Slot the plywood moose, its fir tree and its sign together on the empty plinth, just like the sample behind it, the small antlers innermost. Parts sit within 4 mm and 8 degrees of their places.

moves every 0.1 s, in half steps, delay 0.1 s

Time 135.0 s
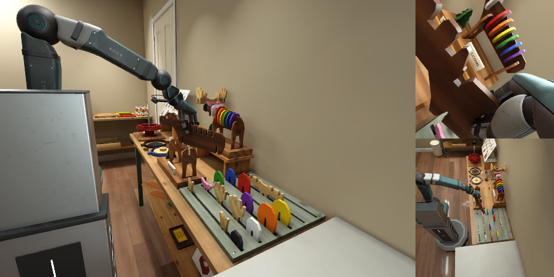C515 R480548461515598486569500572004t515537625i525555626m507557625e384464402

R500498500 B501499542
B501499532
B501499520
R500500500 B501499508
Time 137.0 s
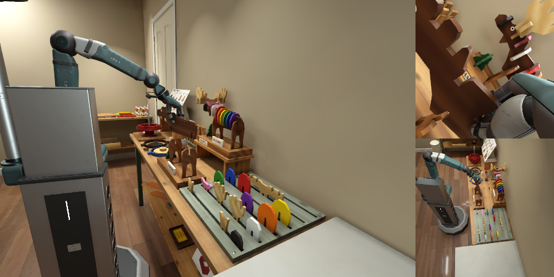C515 R459548515512598483581500558004t515537625i524555626m507556625e354464477

B534500479
B525501484
R500500500 B514501491
hold
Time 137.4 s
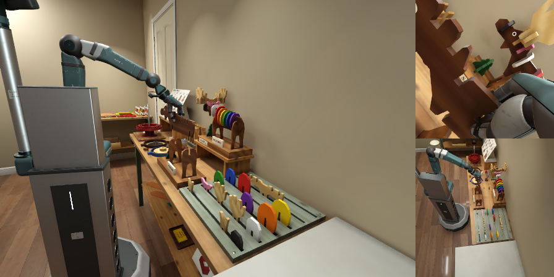C515 R459548523511598482584500554004t515537625i524555626m507556625e352464489

hold
hold
hold
R506502481500506500500 B500500500
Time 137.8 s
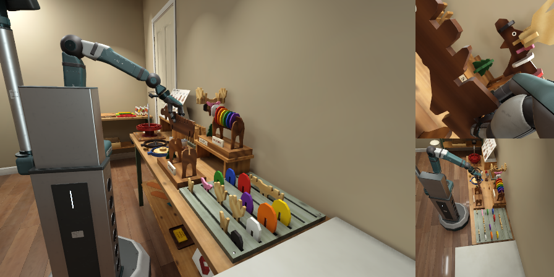C515 R459548522511598483585500553004t515537625i524555626m507556625e352464489

R512506457500510498500
R515514444500512498500
R515522446500514498500
R512530461500510498500
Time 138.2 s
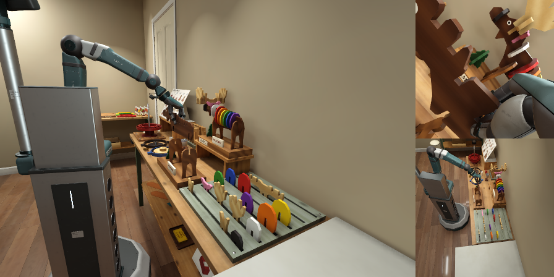C515 R462551513511598482588499547004t515537625i524555626m507556625e353464489

R506534477
R501522490500502498500
hold
hold
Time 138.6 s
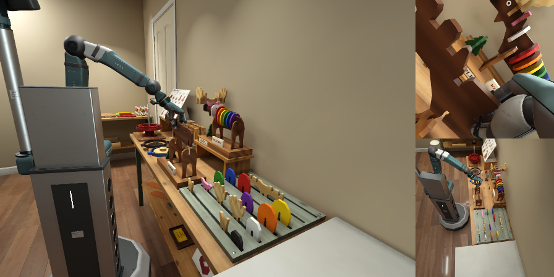C515 R463556509511598482590498543004t516537625i524555626m507556625e356464489

hold
R502504502498498502500t502517494i498491496
R502506502
R502510502
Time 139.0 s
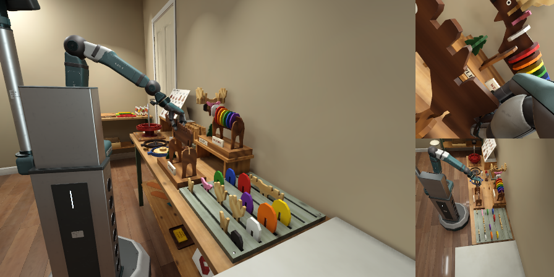C515 R463557509510598481590499544004t515537625i524555626m507556625e357464489

R500512500500500502500
R498514500
R500514500500500500500
R500520500
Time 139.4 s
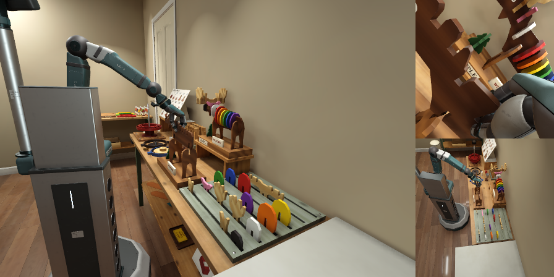C515 R463560510509598481590500544004t515537625i524555626m507556625e358464489

R500526500
R500518500
hold
hold
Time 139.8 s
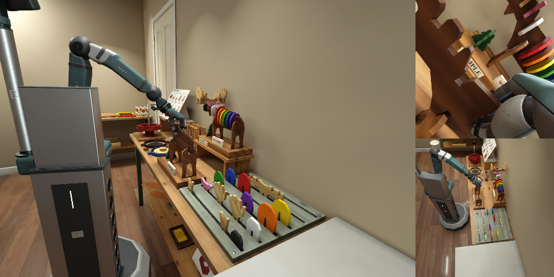C515 R463564509510598481590500544004t515537625i524555626m507556625e361465490

hold
R498498498502502496500
R496500496503504492500
R496506496
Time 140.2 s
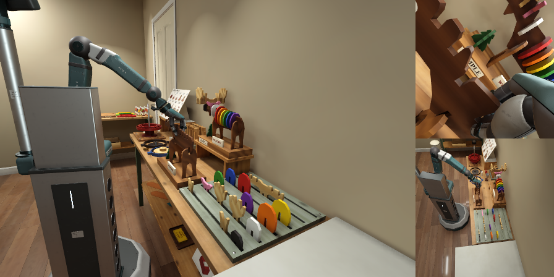C515 R463564509511598482590497543004t515537625i524555625m507556625e359464490

R498514498
R500518500
R500518500
R500512500
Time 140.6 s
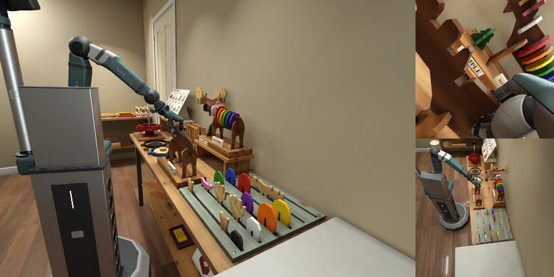C515 R463567509513598482590496543004t515537625i524555626m507556625e361465490

R500504500
hold
hold
R500510500
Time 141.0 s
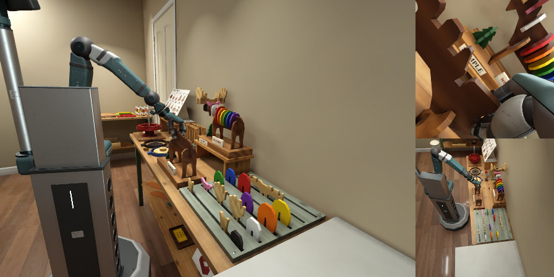C515 R463569509513598482590496543004t515537625i524555626m507556625e362465490

R500520500
R500520500
R500516500t502513496i499493498m499494498
Rt501504499i500498499m500498499
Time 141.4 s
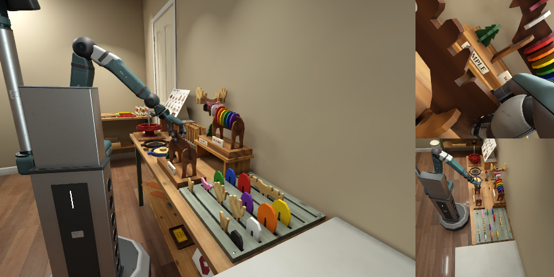C515 R463572509513598482590496543004t515537625i524555626m507556625e365465491

Rt500499500i500501500m500501500
Rt500497500i500503500m500503500
Rt500495500i500505500m500505500
Ri499506500m500505500
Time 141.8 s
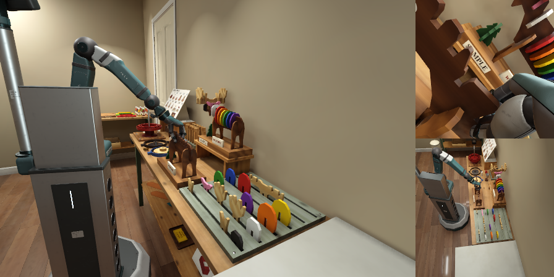C515 R463573509513598482590496543009t515534625i525557626m507559625e365465491

Rt500498500i499504500m500502500
hold
hold
hold
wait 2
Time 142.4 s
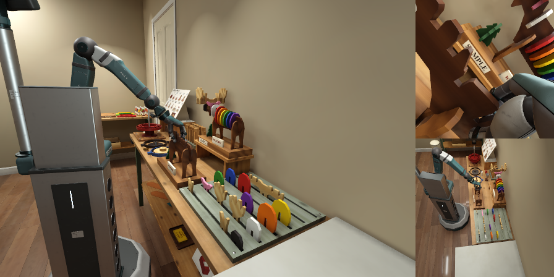C515 R463573509513598482590496543016t515531625i524562626m507562625e365465491

R500496500
R500478500
R500454500t500496500i500504500m500505500
R498428500
R500412500
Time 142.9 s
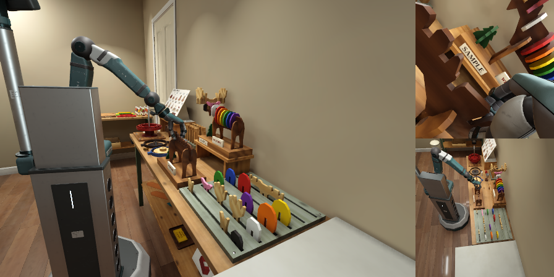C515 R463566509513598482590496543019t515530625i524564626m507564625e358464489

R510414503496494496500
R524428504491488495500
R541460506487482491500
R551494509483476486500
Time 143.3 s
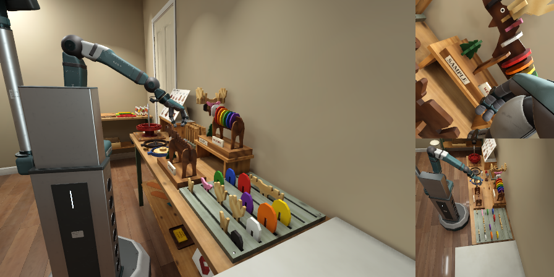C515 R466549509517596479587495548024t515527625i524566626m507567625e355464489

R557514509478474484500
R557520509478476484500
R555526509478476484500
R555526511478476482500
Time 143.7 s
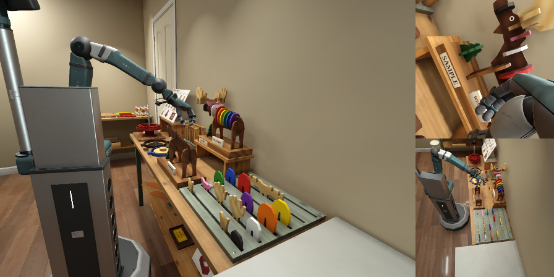C515 R479551511533589469576495565024t515527625i524566626m507567625e366465491

R555528509478478482500
R555528509478478484500
R549526507479480486500
R539520506483484488500
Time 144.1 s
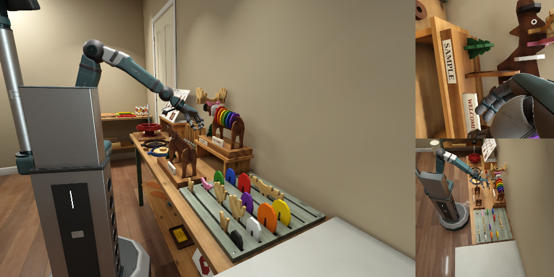C515 R492557512549578462564498577024t515527625i524566626m507567625e378469494

R520510504491492491500
R506502503
hold
R500500500500500500500
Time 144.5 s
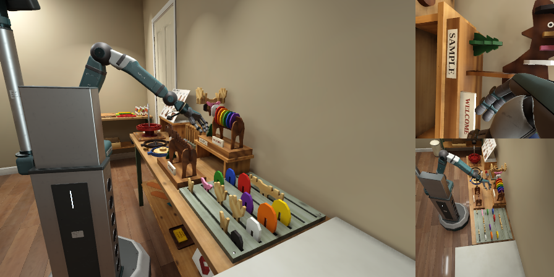C515 R496559513555573460559500581024t515527625i524566626m507567625e380470494

R500500500 B500500499
B497500492
B492500477
B487500461
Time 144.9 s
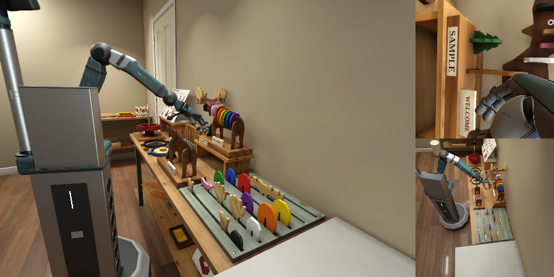C515 R498559508554573458562500579024t515527625i524566626m507567625e381470492

R501500496 B483501447
B480501438
R500500498 B478501433
B477501432
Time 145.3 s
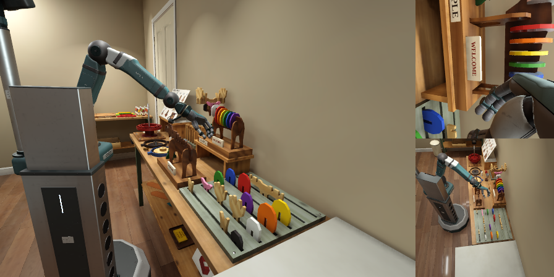C515 R503559472545573449575500566024t515527625i524566626m507567625e385470478

B478501433
B480501440
B484501452
B488501466
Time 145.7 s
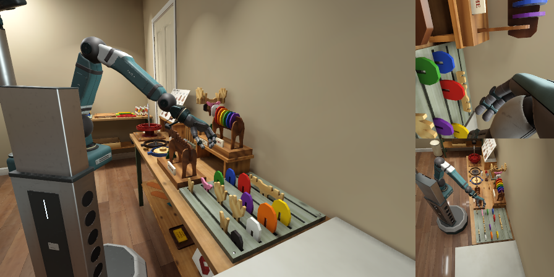C515 R501559437535573442586500552024t515527625i524566626m507567625e387470464

R499498503 B494500482
hold
R500500504
hold
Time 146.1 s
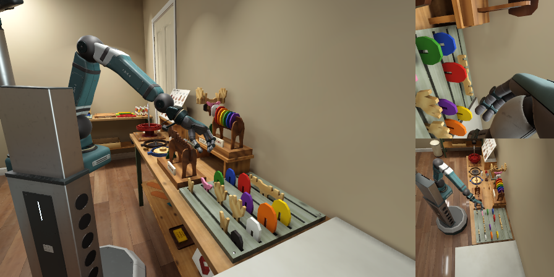C515 R500559431533573441587500549024t515527625i524566626m507567625e386470461

hold
hold
R500500500
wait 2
R521510493
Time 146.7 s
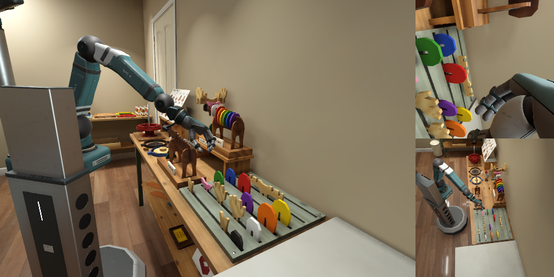C515 R500559431533573441587500549024t515527625i524566626m507567625e387470461

R543522487
R563536480
R572540477500502500500
R578540476
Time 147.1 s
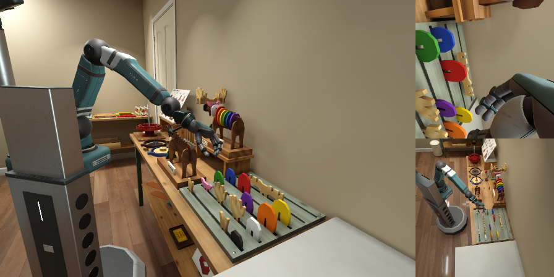C515 R510565428533574441587500549024t515527625i524566626m507567625e399476458

R580542475
R580544475
R578546476502502499500
R573552479
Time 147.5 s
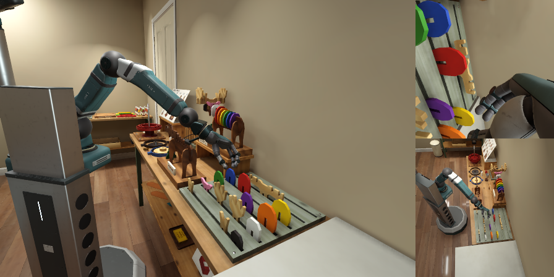C515 R528574422532574441588501548024t515527625i524566626m507567625e415489454

R564558482
R544558489499500498500
R524550493
R509528500
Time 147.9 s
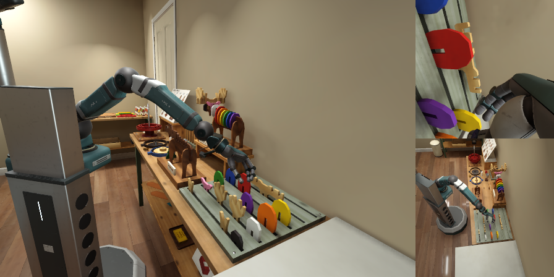C515 R540586418531574441588500547024t515527625i524566626m507567625e425501451

R503510501
hold
hold
hold
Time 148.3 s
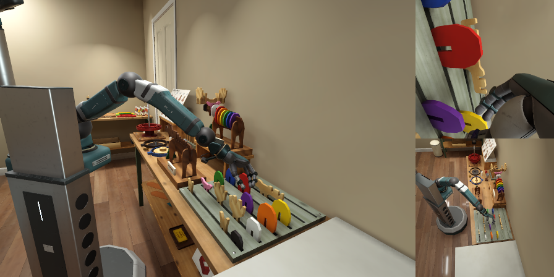C515 R540589418532574441588500547024t515527625i524566626m507567625e426502451

hold
R498522501
R499546503
R501550502
R500542500
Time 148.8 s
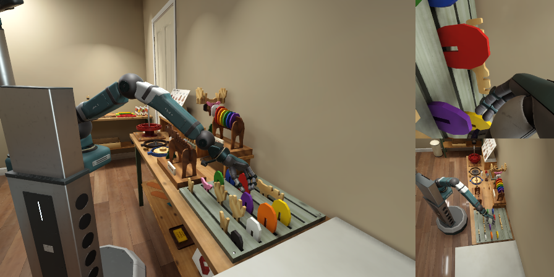C515 R540595419532574441588500547024t515527625i524566626m507567625e428506451

R500524500
hold
hold
hold
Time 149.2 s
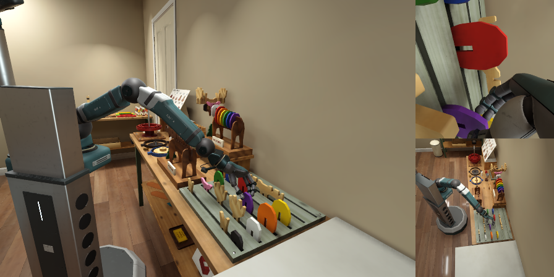C515 R540599419532574441588500547024t515527625i524566626m507567625e429508451

Rt500508500i500494500m500495500
hold
Rt500507500i500494500m500495500
Rt500506500i500493500m500495500
Rt500506500i500494500m500495500
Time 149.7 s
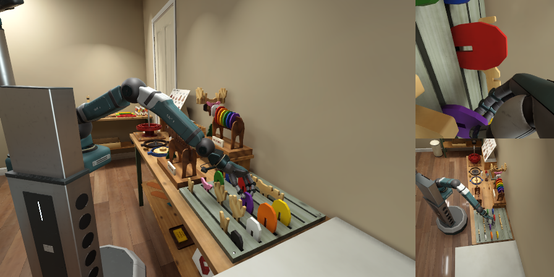C515 R540599419532574441588500547011t515535625i524560626m507561625e429507451

Rt500506500i500493500m500494500
Rt500501499i500498499m500497500
Rt501508497i499495498m499498498
Rt501513496i498494498m499497498
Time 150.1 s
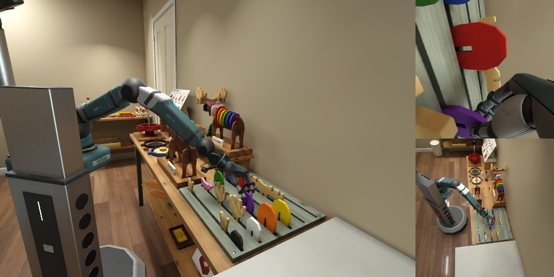C515 R540599419532574441588500547006t515536626i524556626m507557626e429507451

Rt501516495i498493498m499496498
Ri498493497
Rt502513496i499492497
hold
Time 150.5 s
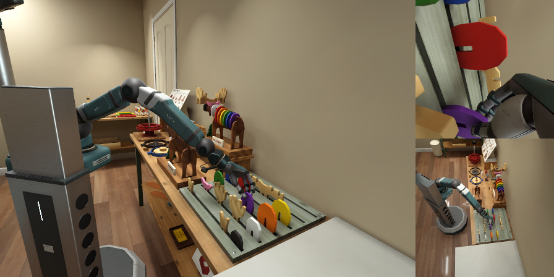C515 R540599419532574441588500547004t514538625i524557626m506558626e429508451

hold
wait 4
R498488501
R498470501
R495448507500498500500
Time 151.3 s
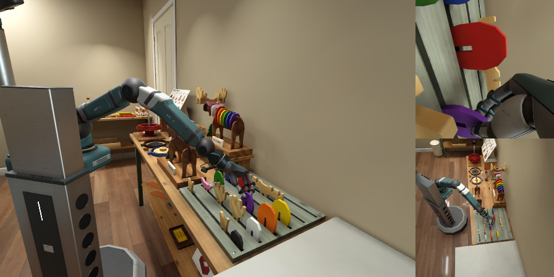C515 R540598419532574441588500547004t515538625i525557626m506558626e428506451

R487434521
R476428539500494500500
R465430557500492500500
R457438570500490500500
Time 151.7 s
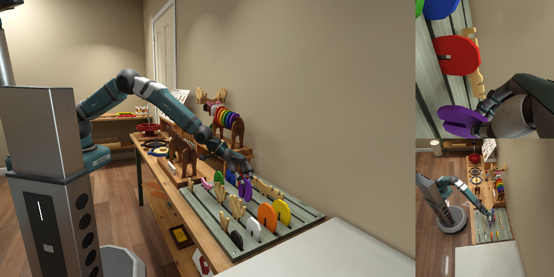C515 R537583425534574441587500550004t515538625i525556626m506558626e420494455

R456444576500490500500
R455446579501490502500
R455448579501488502500
R455448579501488502500
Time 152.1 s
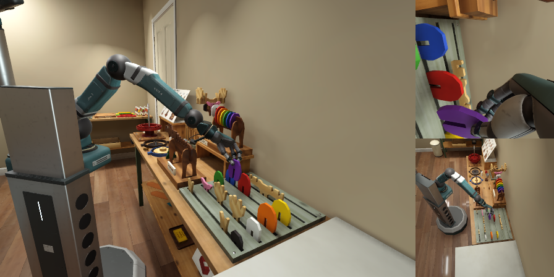C515 R527571442539574445582500557004t515538625i525556626m506558626e409482462

R455448579501488502500
R455448579500486500500
R455448579500486500500
R453450580501486502500
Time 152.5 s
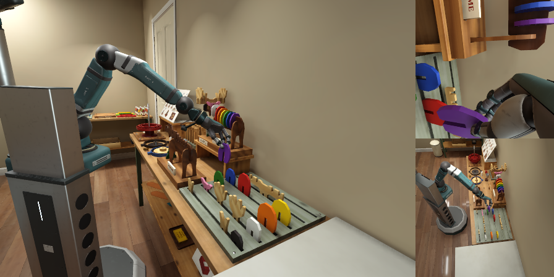C515 R517559459544573448576500565004t515538625i525556626m506558626e396473467

R454448581501486502500i497492497m500495497
R456448580500486500500
R455448579500486500500
R458452575501486502500
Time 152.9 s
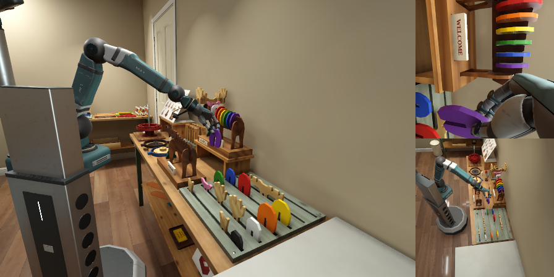C515 R507548476549574454569500573004t515538625i524556626m506558625e383468471

R463458565501488502500
R476472546500490500500
R490486522
hold
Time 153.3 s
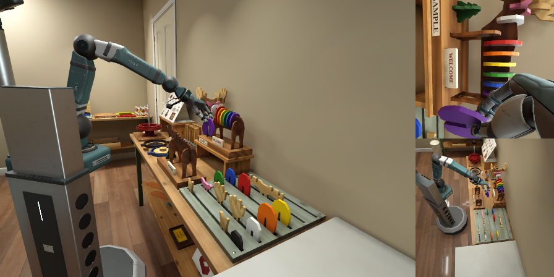C515 R501541487553574458562500578004t515538625i523556626m506558625e376466471

R501500502
hold
B498500503
B490500511
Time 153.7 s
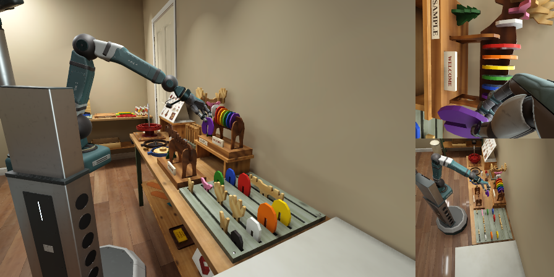C515 R500540488553574458562500578004t515538625i523556626m506558625e376466471

B480500522
R498498496 B469499534
B460498544
R498500501 B451498552
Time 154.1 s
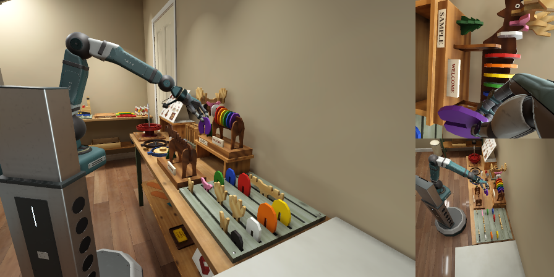C515 R494541491557574464554500584004t515538625i523556626m506558625e372466461

R500500500 B444497559
B439496567
B436496571
B434496571
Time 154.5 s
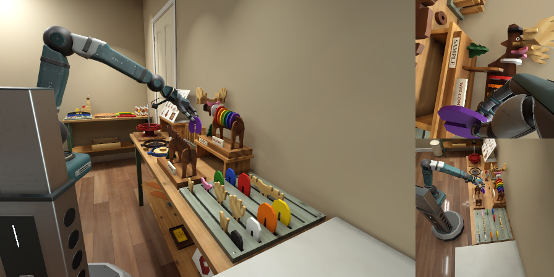C515 R481540492563574476536500593004t515538625i523556626m506558625e368466439

R500500500 B433496572
B435496572
B439496568
R500500504500500500500 B444496562
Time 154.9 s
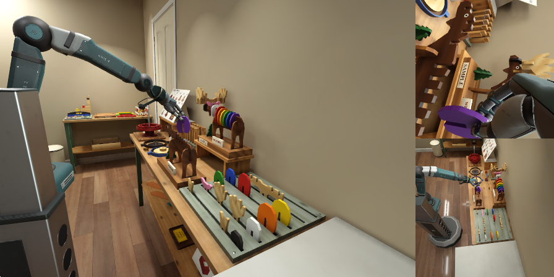C515 R467540490567574490515499599004t515538625i523556626m506558625e367466413

R500500502 B451497553
B458498544
B467498535
R502500502 B478499525
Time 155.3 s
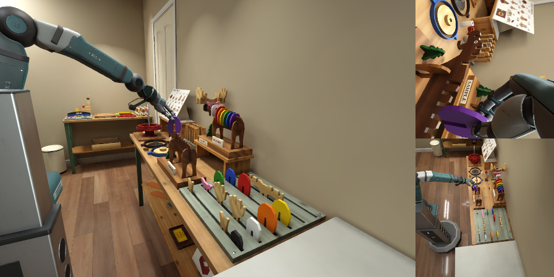C515 R458540487567574500500499600004t515538625i523556626m506558625e370466397

B489499512
R500502502 B495499503
B492499501
B484499501
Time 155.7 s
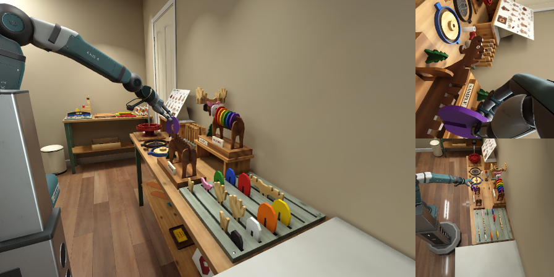C515 R457541485567574501498500600004t515538625i523556626m506558625e372466393

R503498496 B474499500
B465499498
Rt501513496m500496499 B458500497
B451500496
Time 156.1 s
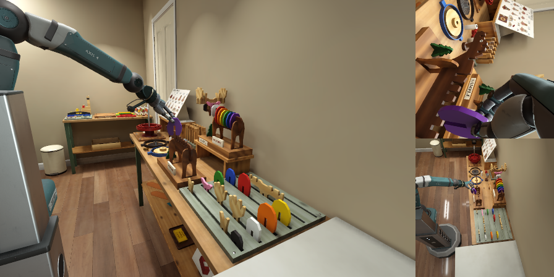C515 R463540473567574502498500600004t514538625i523556626m506558625e378466381

B445500497
B440500497
B436500497
B433500497
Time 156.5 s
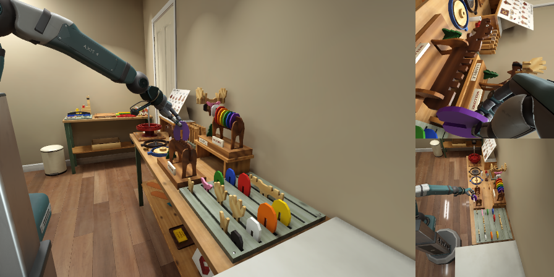C515 R475540450567574502498500600004t514538625i523556626m507559626e391466358

B432500498
B431501498
B432501498
B433501499
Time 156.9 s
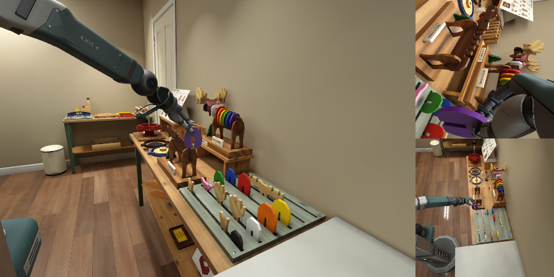C515 R490540423567574502498499600004t514538625i523556626m507559626e405466331

Rm500494497 B436501500
B441501501
B446500502
B452500502
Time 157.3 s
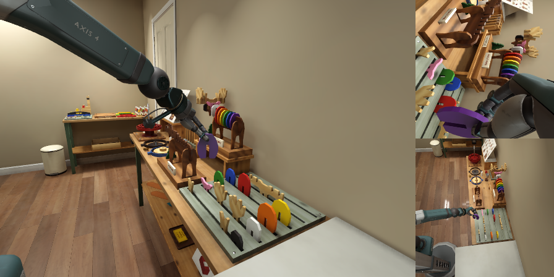C515 R502540400567574502498499600004t514538625i523556626m507558625e417466308

B459500500
B467501500
B475500500
Rt503513496i499492497m499495498 B484500502
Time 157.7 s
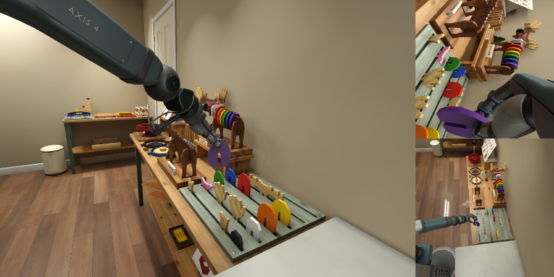C515 R509540386567574502498499600004t514538625i523556626m507558625e424466294

B493500501
B499500496
B501500487
B500500474
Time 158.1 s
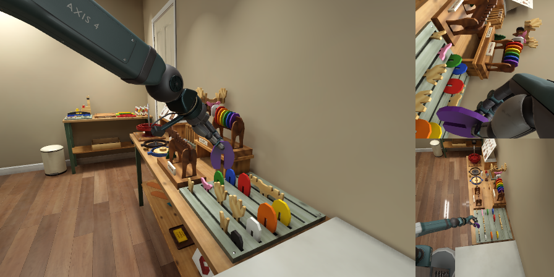C515 R512540383567574501500500600004t514538625i524556626m507558625e425466293

R502500498 B500500462
R502500498 B500500452
B500500443
B500500435
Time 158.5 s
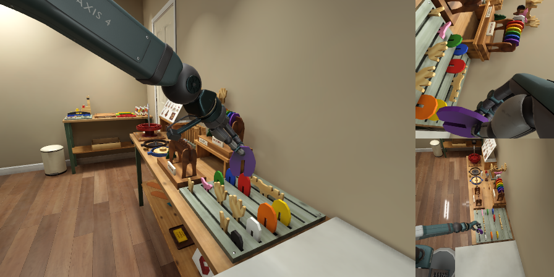C515 R528541369567574491514500599004t514538625i524556626m506558625e429466291

R502498498 B500500429
B500500425
R500500498500500500500 B500500424
B500500424
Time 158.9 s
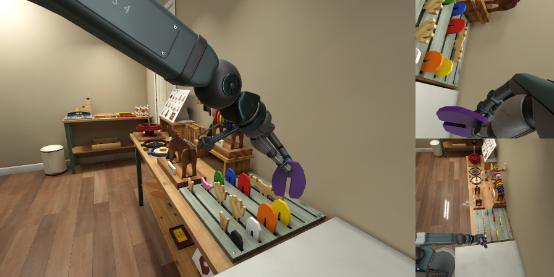C515 R549540342563574476536500593004t514538625i524556626m506558625e435466288

B499500426
B499500428
B500500434
B500500443
